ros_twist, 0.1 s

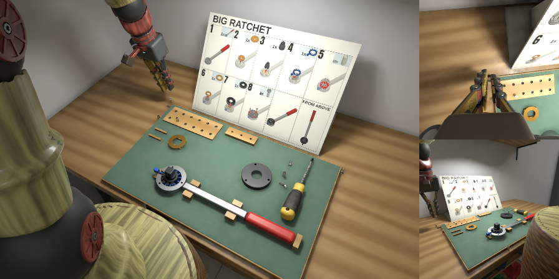R 593 256 86, 19 -9 -98, -11 -99 7, 6. Camera 18 -244 654, 56 35 -75, 47 -88 -6

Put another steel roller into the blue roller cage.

twist: {linear: {x: -0.245, y: -0.108, z: 0.004}, angular: {x: 0.04, y: -0.04, z: -1.04}}
gripper: {position: 0.000}
